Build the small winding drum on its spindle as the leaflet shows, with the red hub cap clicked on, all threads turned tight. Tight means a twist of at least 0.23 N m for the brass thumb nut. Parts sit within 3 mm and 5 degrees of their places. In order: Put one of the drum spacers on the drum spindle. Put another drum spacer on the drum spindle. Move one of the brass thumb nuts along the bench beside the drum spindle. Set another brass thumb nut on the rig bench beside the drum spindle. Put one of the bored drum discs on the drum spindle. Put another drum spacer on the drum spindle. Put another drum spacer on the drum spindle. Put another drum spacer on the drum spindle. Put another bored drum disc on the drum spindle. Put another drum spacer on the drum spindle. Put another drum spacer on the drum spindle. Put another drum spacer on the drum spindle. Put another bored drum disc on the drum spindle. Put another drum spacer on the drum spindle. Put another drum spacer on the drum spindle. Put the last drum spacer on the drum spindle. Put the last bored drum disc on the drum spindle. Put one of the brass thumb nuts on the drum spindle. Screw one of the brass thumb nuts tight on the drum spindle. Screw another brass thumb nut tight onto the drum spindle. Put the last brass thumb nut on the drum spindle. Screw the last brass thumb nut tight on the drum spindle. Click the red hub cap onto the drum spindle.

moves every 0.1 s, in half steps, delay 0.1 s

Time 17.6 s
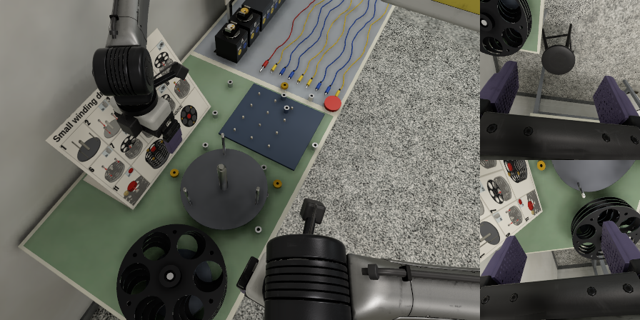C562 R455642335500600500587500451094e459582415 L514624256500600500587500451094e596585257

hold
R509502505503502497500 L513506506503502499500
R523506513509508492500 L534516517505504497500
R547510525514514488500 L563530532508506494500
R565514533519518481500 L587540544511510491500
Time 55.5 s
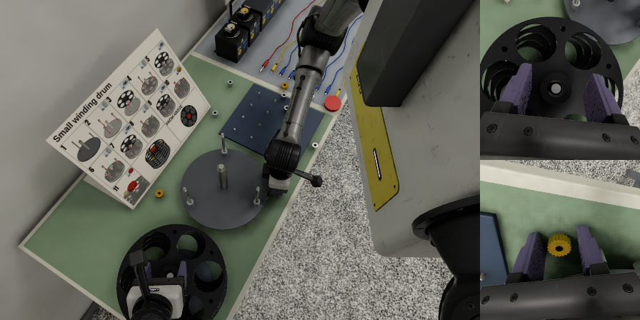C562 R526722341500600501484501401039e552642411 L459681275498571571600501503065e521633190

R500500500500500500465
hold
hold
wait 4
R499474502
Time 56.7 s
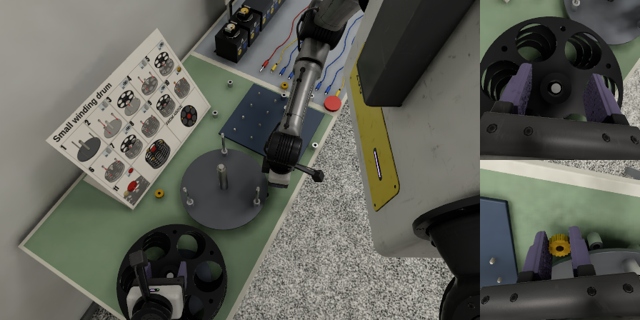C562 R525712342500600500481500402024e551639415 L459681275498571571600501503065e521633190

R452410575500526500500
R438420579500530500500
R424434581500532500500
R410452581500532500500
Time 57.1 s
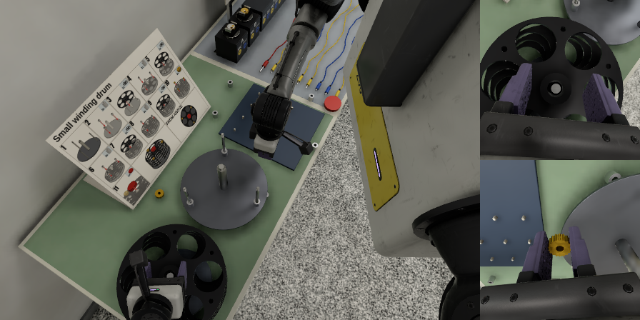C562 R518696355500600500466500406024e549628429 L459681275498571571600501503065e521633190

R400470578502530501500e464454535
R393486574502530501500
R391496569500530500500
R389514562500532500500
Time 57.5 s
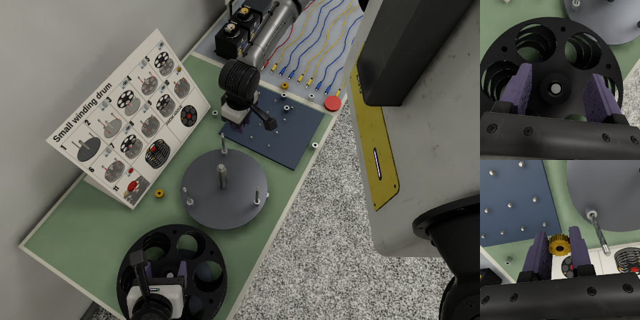C562 R496687373500600501444501417024e543618436 L459681275498571571600501503065e521633190

R394534553499532502500
R408564528499534502500
R425590506502534501500
R447604483502532501500
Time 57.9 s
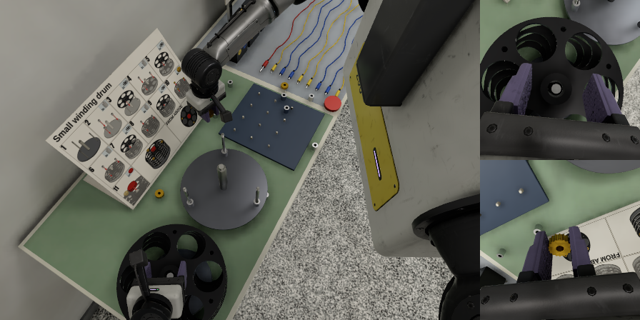C562 R475693384500600500427500432024e536622432 L459681275498571571600501503065e521633190

R466602475501526503500
R482586478501518503500
R492566485502510501500
R496550492e487516473
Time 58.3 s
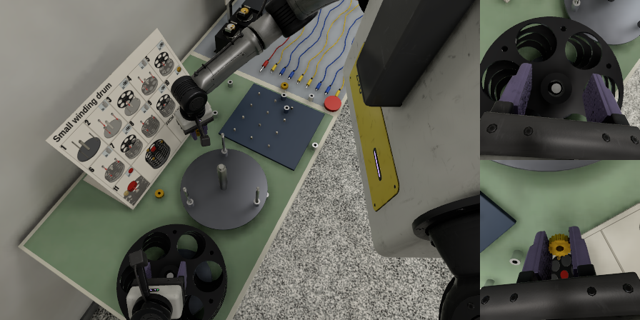C562 R466713380500600500415500447024e531634418 L459681275498571571600501503065e521633190

R499540497500500500514
R500524500
hold
hold
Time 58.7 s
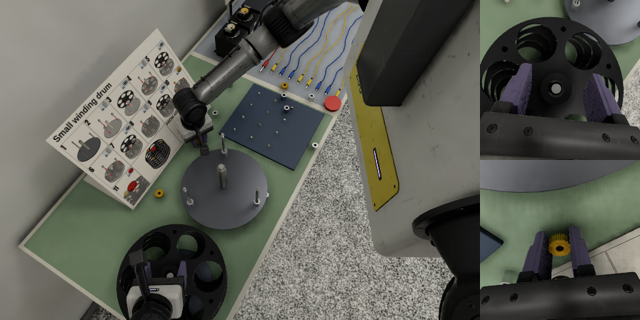C562 R466722379501600500414501449026e529637413 L459681275498571571600501503065e521633190

R500500500
hold
hold
hold
R502472501 L500524500501500498500
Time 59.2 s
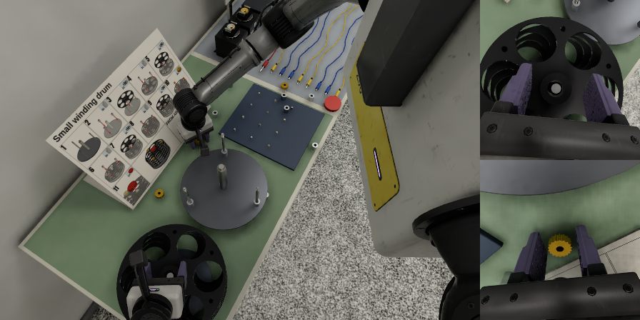C562 R466722379501600500414501448038e529637413 L459681275498571571600501503065e521633190

R506440500 L501546498
R524408505 L502554501
R543392509503498503540 L502546501500500500460
R546396521518486516540 L502530501498500499460
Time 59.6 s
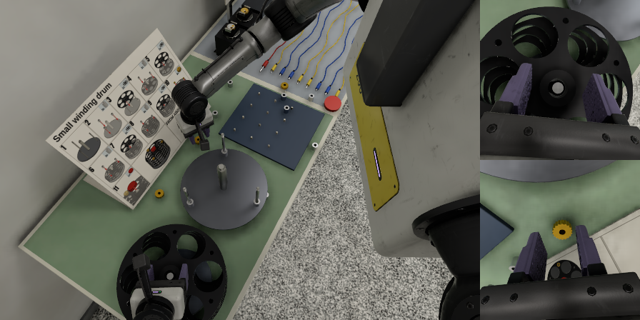C562 R468711379500600501414500449038e531633419 L459688275498570571600500502065e522635193

R538412533533474527540 L502512501498500499460
R527434540546462535540
R519450539553456538540 L499498497500500500460
R520466531556452536538e518478522 L500500500500500500460
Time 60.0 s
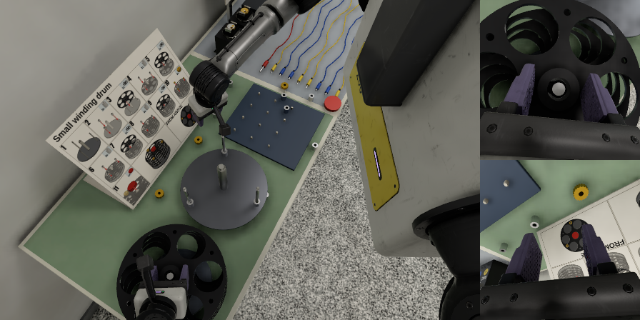C562 R475693385482597519424499435056e539624431 L460692275499571570600500502054e522636194

R521472521556450534500 L500500500500500500490
R524480510558450530500 L500500500500500500490
R532486499559448527500 L500500500500500500490
R536490486557448524500
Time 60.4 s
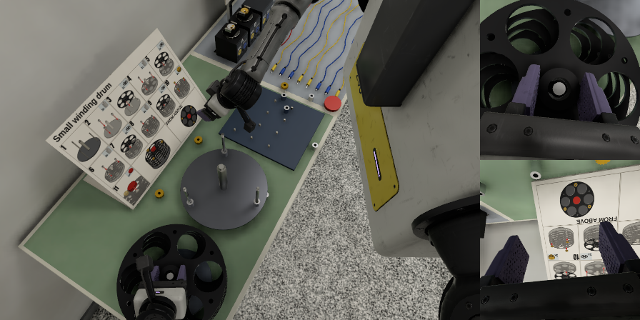C562 R480686390450576542449514415092e544621434 L460692275499571570600500502048e522636194

R543490478558446522500
R549490465559446518500
R552490453560446517500e511518485
R558490443560448517500e510522482
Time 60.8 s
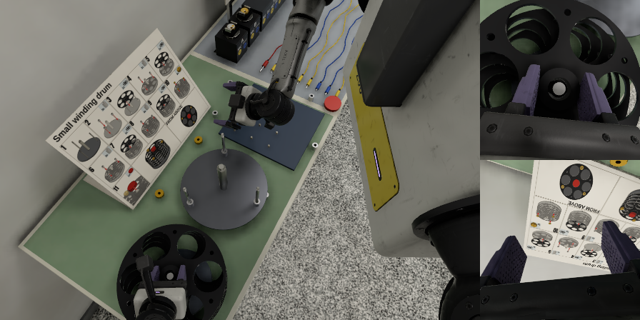C562 R488684386423548543479544413094e548623433 L460692275499571570600500502048e522636194

R564492436560448517500e513522479
R573498426561446513500e516526476
R577502419561446513500e515526473
R583510415561446513500
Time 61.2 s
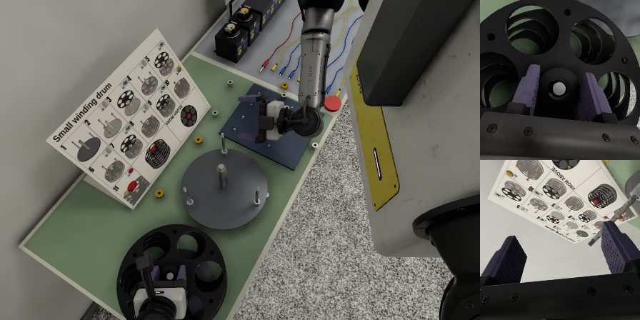C562 R501683373406524526502577436094e551627429 L460692275499571570600500502048e522636194

R589516410562448511500
R593520410560448510500
R592518413553452510500
R575516433542462507500
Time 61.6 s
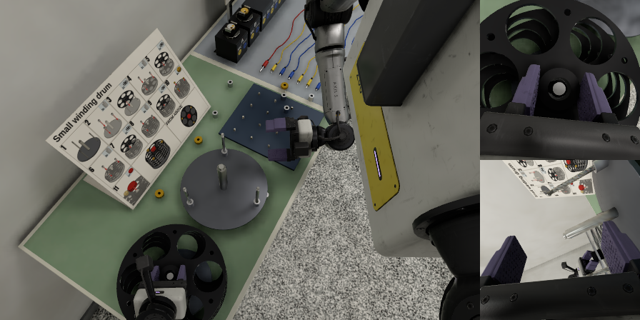C562 R519686355401511496511597477094e555634422 L460692275499571570600500502048e522636194

R552512453530474505500e503514482
R524506478516486503500
R507500492
hold
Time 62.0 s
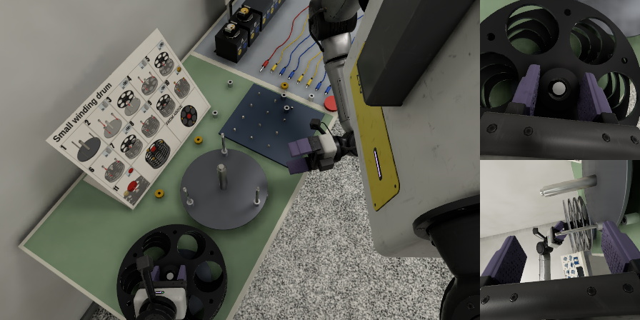C562 R531688344403509479509600502094e556637418 L460692275499571570600500502048e522636194

hold
L500476500
L499448502
L501416511
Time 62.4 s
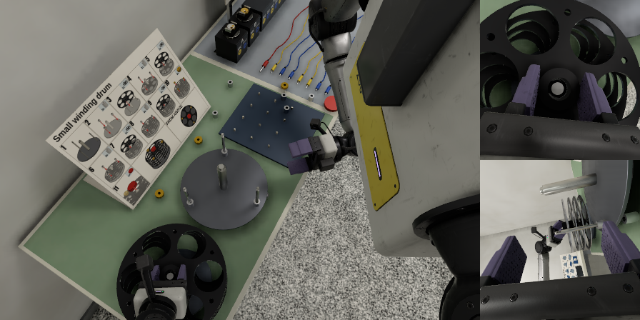C562 R531688344403510478509600502094e556637418 L460689275499571570600499502048e522636194

L509406524e486478477
L525430562
L541468597
L552490621
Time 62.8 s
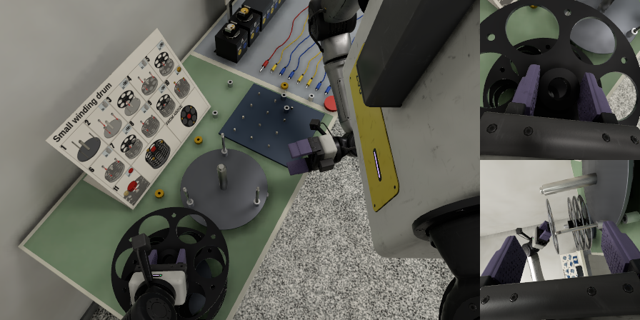C562 R531688343403510478509600502094e556637418 L463674283499571570600500502048e520633191

L552496621502502501500
L550496614
L550496614
L552496617e502536589
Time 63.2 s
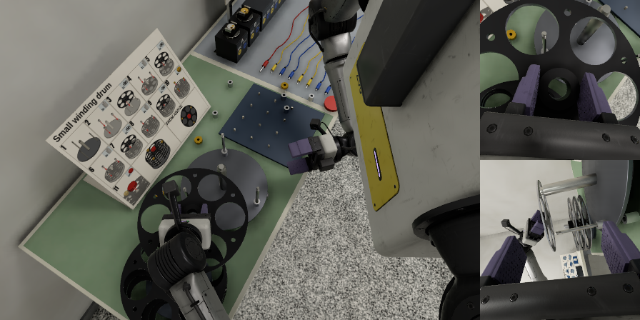C562 R531688344403510478509600502094e556637418 L474674308499571570600500502048e520642205

L551496619500502500500e501532592
L546496609e504528589
L541496597e510522583
L531504568e509514559
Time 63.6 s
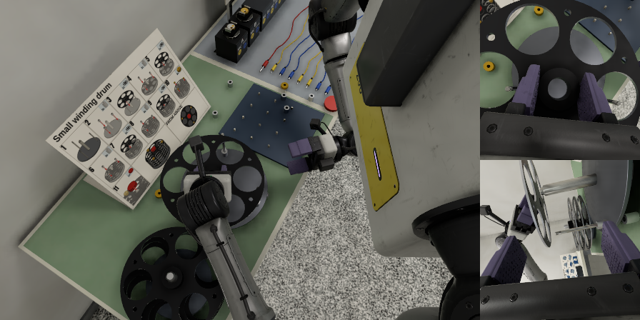C562 R531688344403510478509600502094e556637418 L484673331499571570600500501048e521649224

L519510539
L508508515
hold
hold
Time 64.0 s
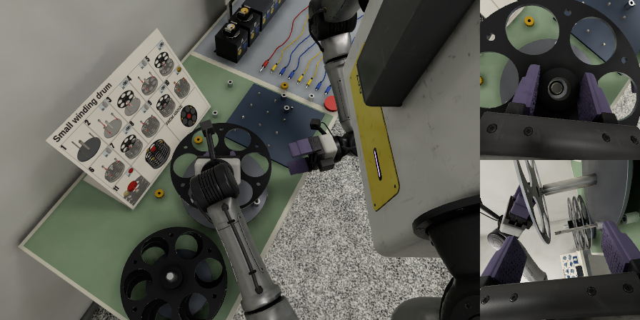C562 R531688344403510478509600502094e556637418 L487675339499571570600500501048e522651233

L500508500503502499500
L500518500
L501522498
L501520498
L500520500
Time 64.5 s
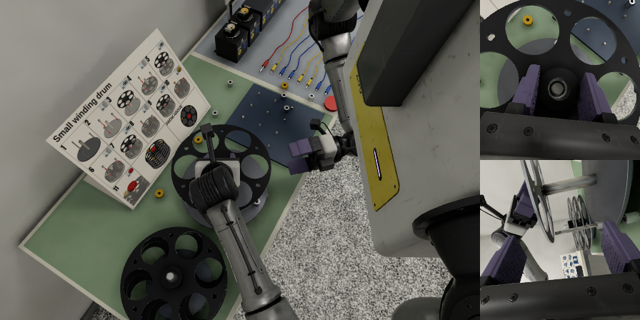C562 R531688344403510478509600502094e556637418 L487678339500570571600499500048e523651233

L500524500
L500538500
L500554500
L500568500e505502506
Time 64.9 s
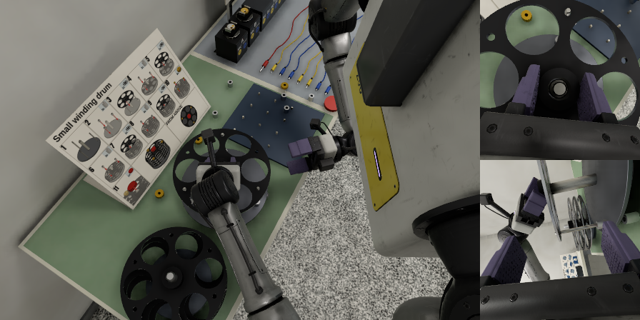C562 R531688344403510478509600502094e556637418 L487684339500570571600499500048e524651233

L500570500e502502507
L499564497e501502509
L498552499e501502511
L500538500e500500508
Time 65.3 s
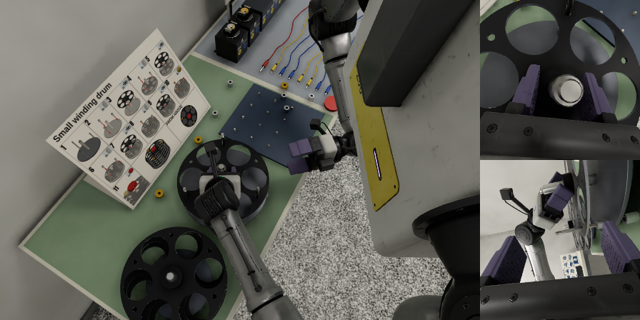C562 R531688344403510478509600502094e556637418 L487698339501570571600499500048e525652235

L500526500499500502515
L501514498
hold
hold
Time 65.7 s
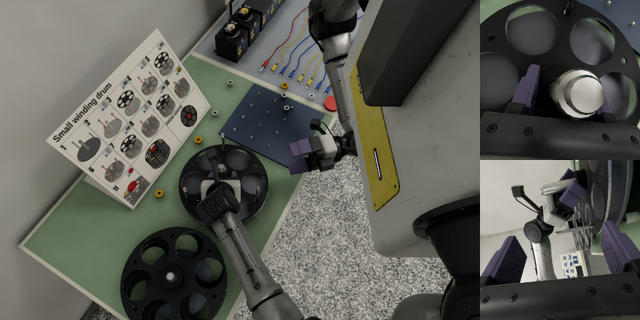C562 R531688344403510478509600502094e556637418 L487703339500570571600500500048e525652236

hold
hold
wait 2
R481508494 L499478483
R459516489 L499454462
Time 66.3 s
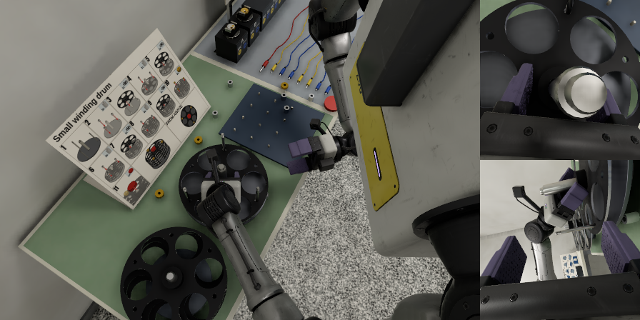C562 R531688344403510478509600502094e556637418 L487704339500570571600500500063e525652236

R447524483 L499426437
R450528485498500499500 L499408422500500500531e500482414
R469536490 L505394416502504501500
R485540495 L513396418507510504500
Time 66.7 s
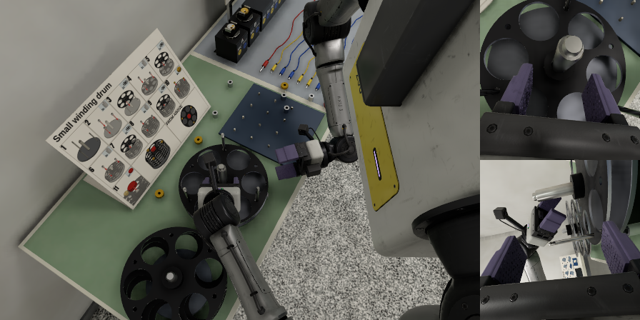C562 R522692342403509478509600502094e553639415 L487690328500571571600500500063e526650223

R496544499 L530420436519528514500
R498544499 L548448454532546525500
R498540499 L552474466543550536500
R498534499 L546486466547542544500e498456424
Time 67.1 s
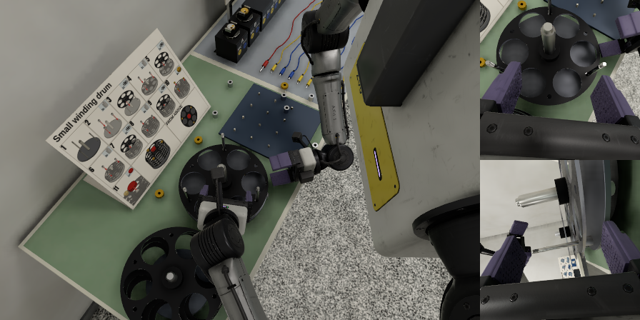C562 R520701341403509478509600501094e552642411 L493674314507562578598511483091e525643204

R500522500 L537496463544530547500e506462435
L525500462538518545500
L520502464535510542500e556494467
L519504458531502547500e608512483
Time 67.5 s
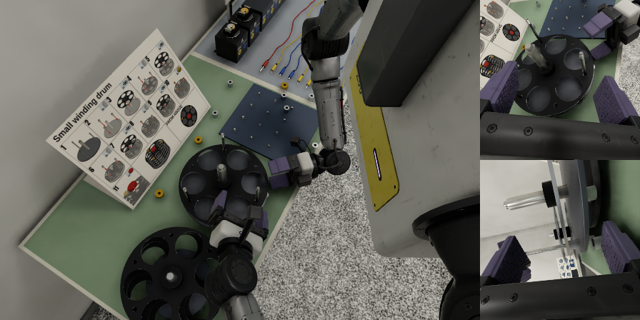C562 R520706341403510478509600501094e552644408 L500672307510539591583547470094e527636191

L520506448531496556500e652522503
L518512434527490563500e665518514
L514518427521484567500e658508524
L510522419514476569500e651498534
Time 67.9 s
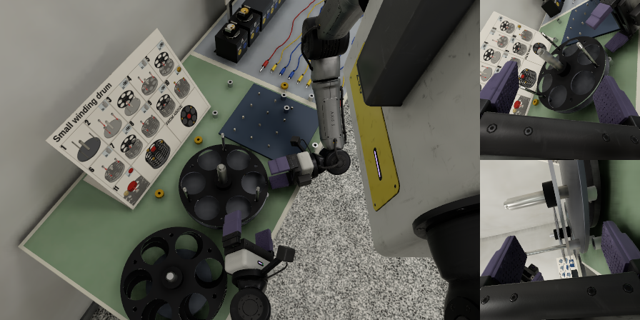C562 R520706341403510478510600502094e552644408 L504673296498521598559579485094e554639190

L513526410505470571500
L515524411498470566500
L512520426496474553500
L505512451496482534500
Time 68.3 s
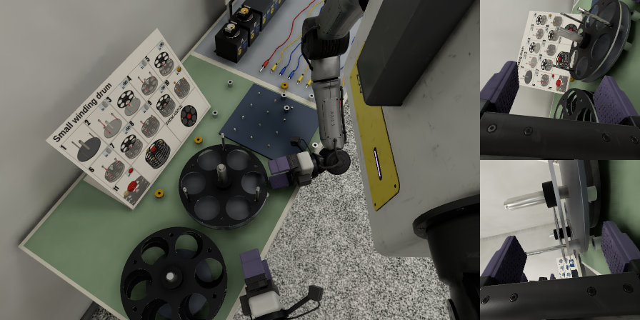C562 R520706341403510478510600502094e552644408 L506677281475509596523597496094e582637197

L500506479497490516500
L499502496
hold
hold
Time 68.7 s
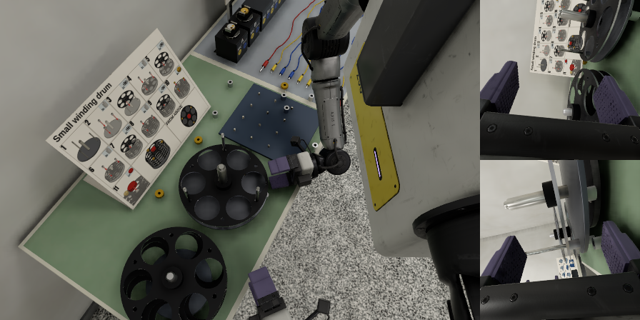C562 R520706341403510478510600502094e552644408 L508680272463505593502600495094e589636201

hold
R490500497500496500500
R483500495502492501500
R476500495502492501500
R476500495500496500500
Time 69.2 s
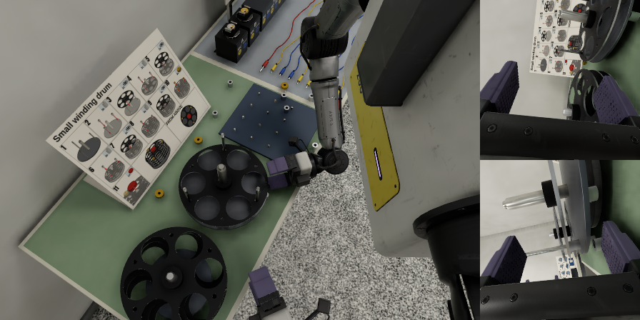C562 R519706340403510477510600502094e551643408 L508680272463505593503600495094e589636201

R477500493
R479500493
R481500492e483502495
R484500491
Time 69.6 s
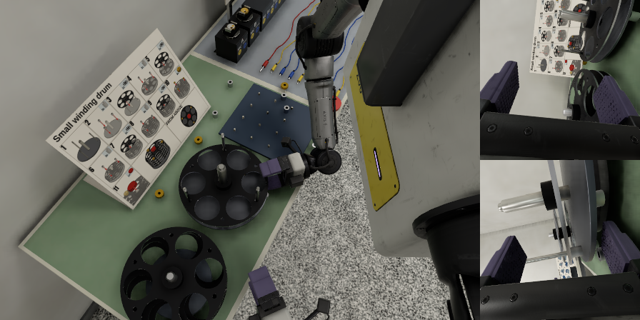C562 R513706339404510474509600502094e549643408 L508680272463505593502600495094e589636201

R490498493
hold
hold
L500500500
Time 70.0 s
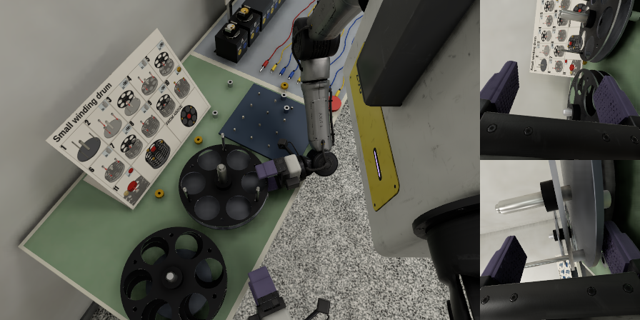C562 R511706338404510474509600502094e546644407 L507680272463505593502600495094e589636201

hold
R500502494500494500500
R501502490500488500500
R500500487500484500500
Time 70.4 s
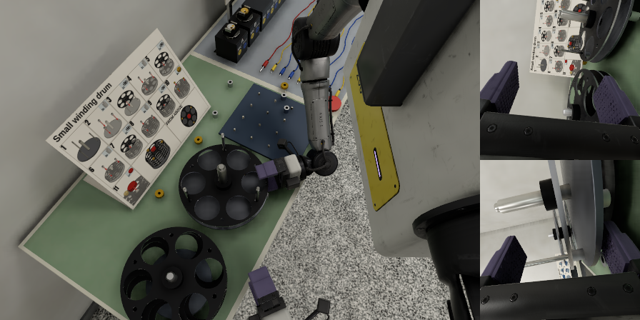C562 R511706337405510472509600503094e546644407 L508680272464505593502600495094e589636201

R500498487500484500500
R502500486500486500500
R504500487500488500500
R504500487500492500500
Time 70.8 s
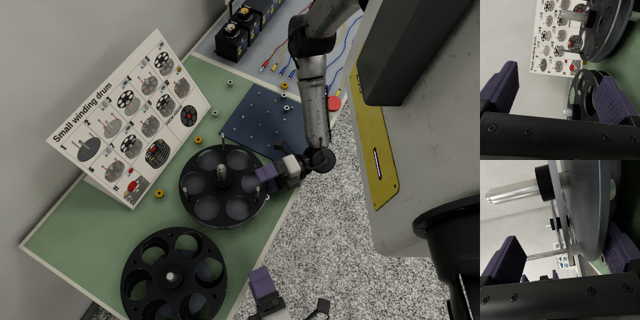C562 R512706335408510462509600504094e544643408 L507680272464505593502600495094e589636201

R504500489
R504500489
R506500487
R506500487
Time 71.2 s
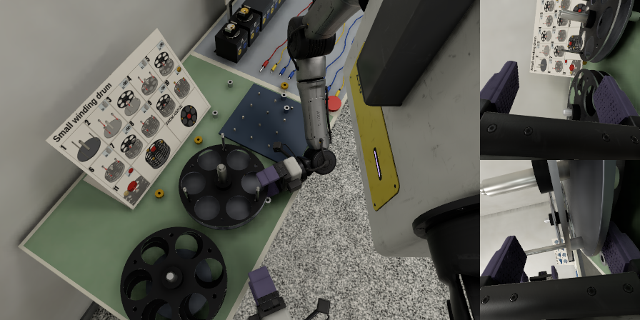C562 R512706332409510460509600504094e543643408 L508680272464505593502600495094e589636201

R505500489
R504500489
R505500489
R505500489
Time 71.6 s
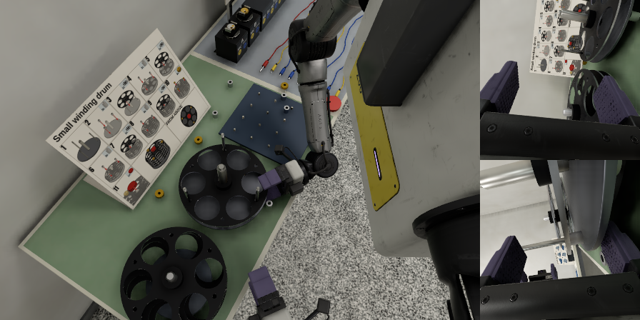C562 R513706330409510460509600504094e544644406 L508680272464505593502600495094e589636201

R504500493
R501500496
hold
hold
R509500505
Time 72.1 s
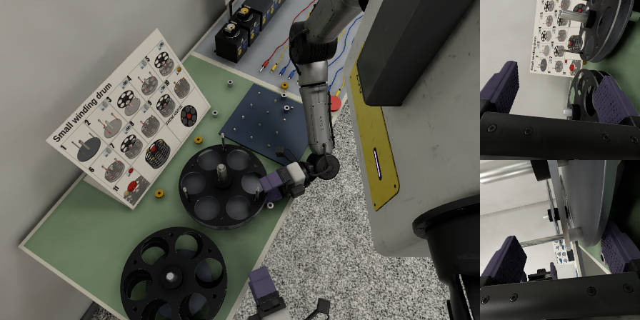C562 R514706328409510460509600504094e545645405 L507680272464505593502600495094e589636201

R517500514500502500500
R520500523499512502500
R515498526499524502500
R513496527499532502500
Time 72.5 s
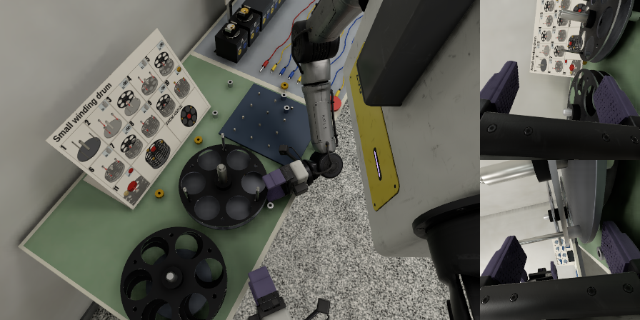C562 R517706331408509463509600504094e547645406 L507680272464505593502600495094e589636201

R512496529499534502500
R510498528499532504500
R509498526499528502500
R506498514499516502500
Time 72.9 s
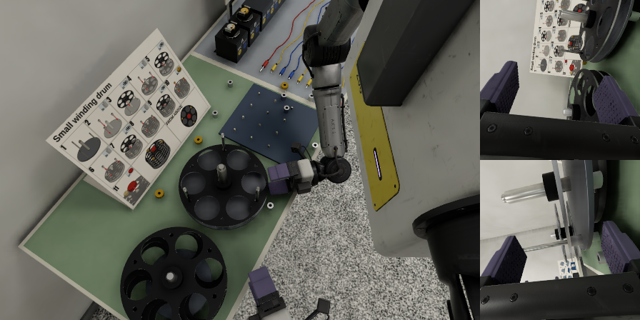C562 R519705337402508484508600501094e554646403 L508680272464505593502600495094e589636201

hold
hold
R498500499
hold
hold
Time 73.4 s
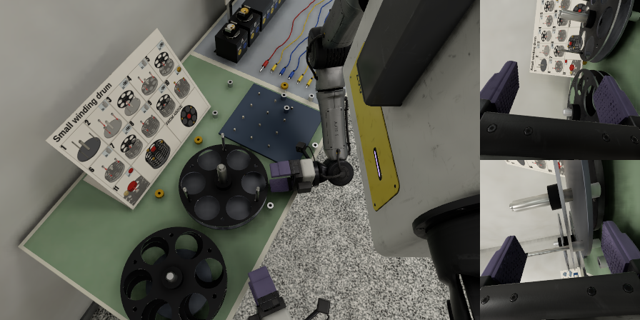C562 R520705338401507491507600500094e556647402 L508680272464505593502600495094e589636201

R490500499500502500500
R482500498e484502497
R476500497
R475500499
R477500499
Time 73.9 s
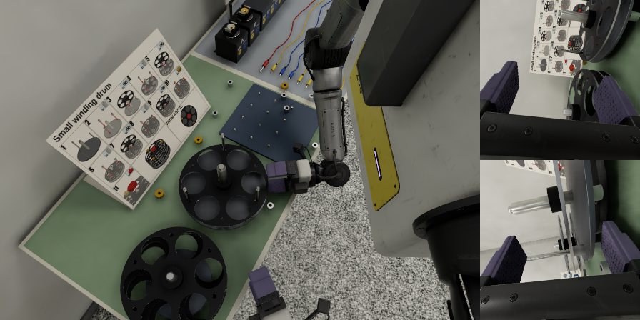C562 R517705338401507492507600500094e553647402 L508680272464505593503600495094e589636201

R477500499
R476500497
R478500497
R478500497
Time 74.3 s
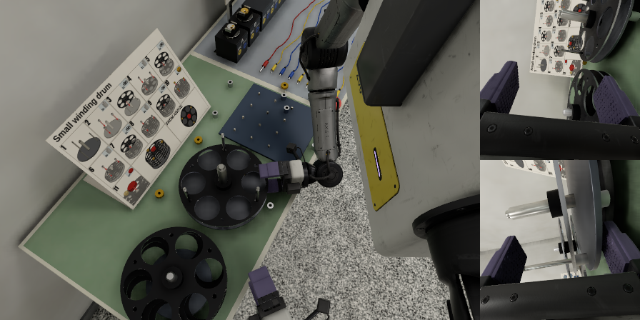C562 R512705338401507492507600500094e551647402 L507680272463505593502600495094e589636201

R477500499
R475500499
R475500499
R478500497
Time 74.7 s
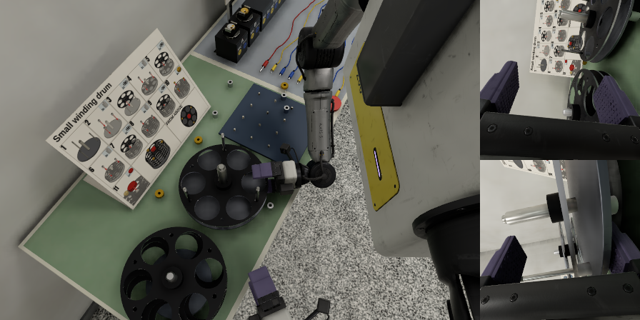C562 R507705337401507492507600500094e549647402 L507680272464505593502600495094e589636201

R482500498
R488500498
hold
hold
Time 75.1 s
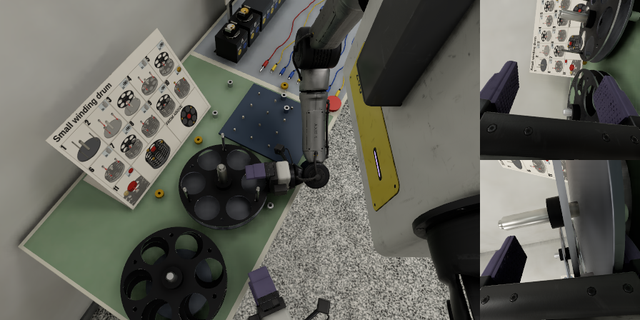C562 R503705337401507492507600500094e547647401 L507680272464505593502600495094e589636201

hold
R500500506
R499500510
R498500512
R498500514
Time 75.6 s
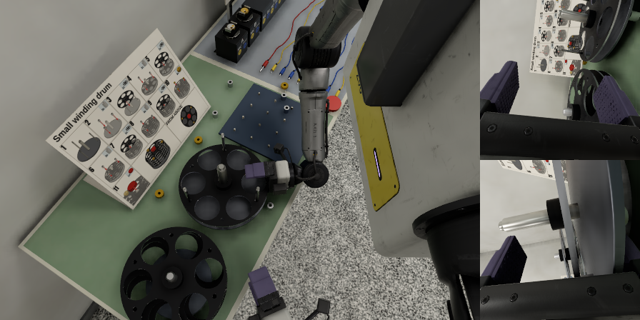C562 R503705338401507492507600500094e547647402 L508680272464505593502600495094e589636201

R498500518
R498500520
R498500520
hold
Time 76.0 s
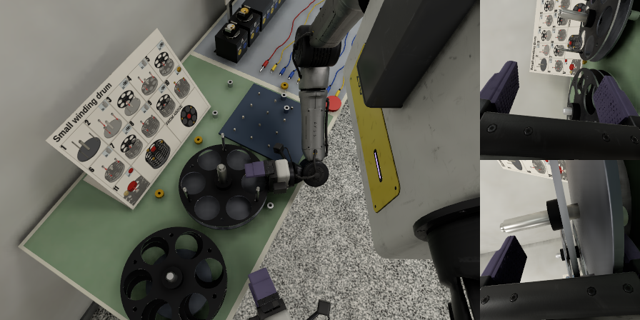C562 R503705338401507491507600498094e547646403 L508680271463506593502600495094e589636201

hold
R498502520
R497502522
hold
R497502524
hold
R498502527
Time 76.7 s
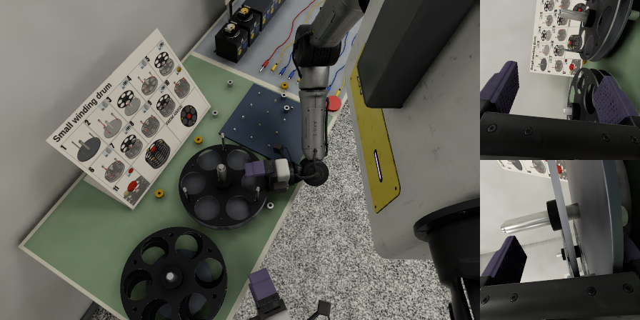C562 R503705338401507490507600497094e547646403 L508680271464506593503600495094e589636201

hold
R497502529
hold
R497502530
hold
R496502532
hold
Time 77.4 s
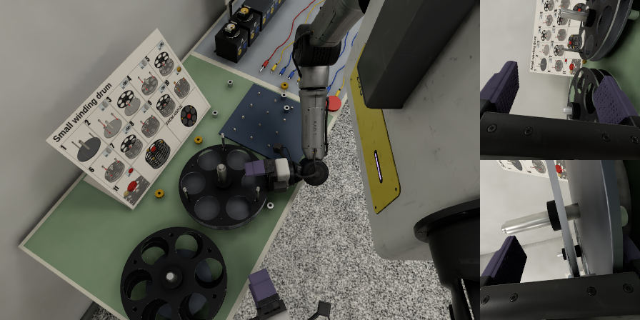C562 R503705338401507490507600495094e547646404 L508679271464506593502600495094e589636201

R496502534
hold
R495502536
R497502537
R496502539
hold
R496502541
